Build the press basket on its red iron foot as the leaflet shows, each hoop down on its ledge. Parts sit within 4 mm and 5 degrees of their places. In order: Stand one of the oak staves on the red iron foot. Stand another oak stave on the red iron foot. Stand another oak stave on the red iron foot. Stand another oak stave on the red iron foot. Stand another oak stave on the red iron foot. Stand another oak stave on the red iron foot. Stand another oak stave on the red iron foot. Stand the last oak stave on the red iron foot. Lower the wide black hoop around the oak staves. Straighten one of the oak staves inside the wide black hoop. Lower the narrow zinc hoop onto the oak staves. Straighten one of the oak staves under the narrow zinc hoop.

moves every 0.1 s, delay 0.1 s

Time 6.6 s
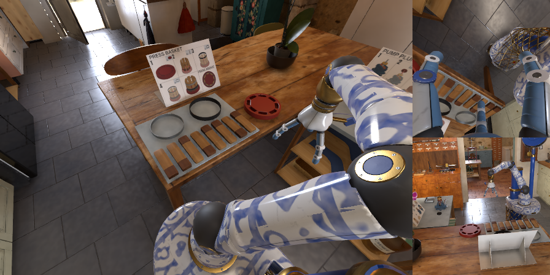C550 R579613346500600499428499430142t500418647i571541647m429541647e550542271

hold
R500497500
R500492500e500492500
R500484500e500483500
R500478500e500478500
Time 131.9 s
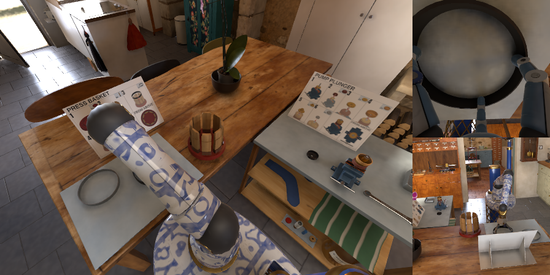C550 R433691371509600503592491538142t500395631i560535649m440534649e445567321

R501500500t500494495i517510493
Rt500491494i518509493m482509493
hold
hold
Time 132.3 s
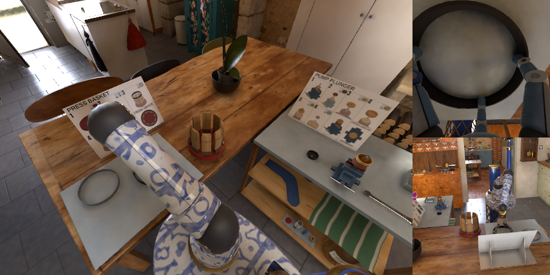C550 R433691371508600502592491538142t500396632i560535649m440536649e446567321

R500499500
R500498500
R500496500
R500493500
R500485500
R501476501
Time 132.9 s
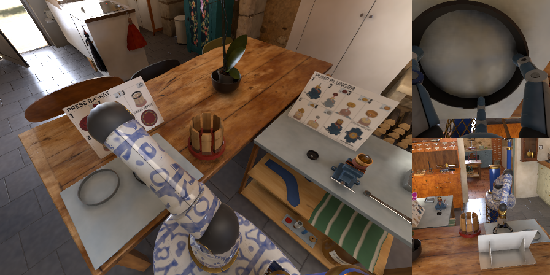C550 R433690371509600502592491538142t500397633i561535649m439535649e446566321

R506461504501500499500
R513449508501500497500
R522443513501500495500
R530444518501500494500
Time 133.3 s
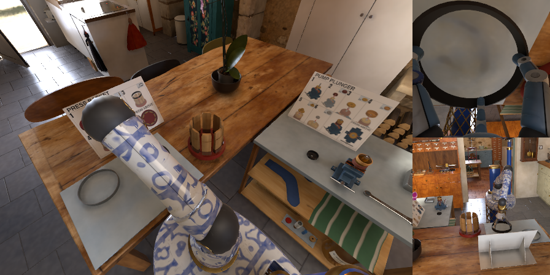C550 R436674373510599504592489538142t500397633i562535649m438535649e450557315

R536447522501500493500
R540450524501500494500
R545456527501500496500
R550464529500500498500
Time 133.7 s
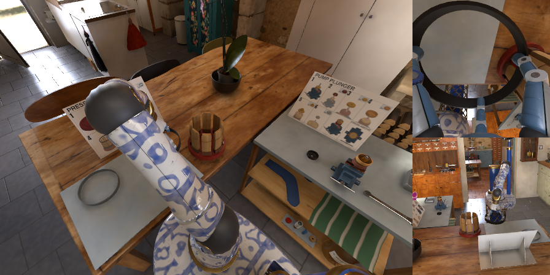C550 R451652382519598505590481538142t500397633i562535649m438535649e459548312

R554474532499500500500
R557484533499500503500
R559492534499500505500
R559497533499501506500
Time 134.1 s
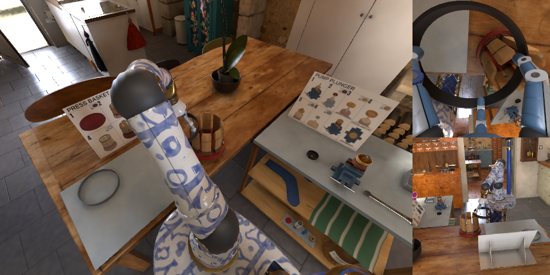C550 R474640395518598505590482539142t500397633i562535649m438535649e470545319

R556500531499501505500
R550501527500501504500
R535504519500501503500
R521506511
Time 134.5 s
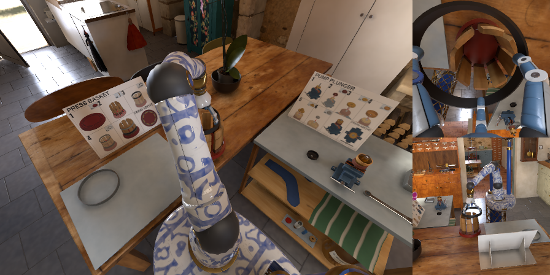C550 R500640409509600502592491538142t500397633i562535649m438535649e482551334

R509504504501500501500
hold
R500498500
hold
